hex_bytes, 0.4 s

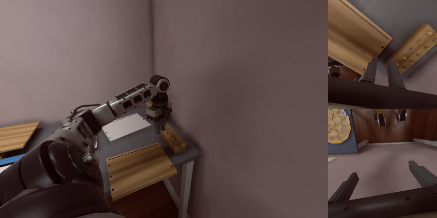R 336 -49 -37, 0 100 0, -60 0 80, 110. L -16 363 515, 1 100 0, 64 0 77, 22. Base. Head 53 27. Camera 1248, 0 45 89, 100 0 0

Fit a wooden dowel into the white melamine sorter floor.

800800800800800800000A40BC78967F87FA509CBB800800800800800
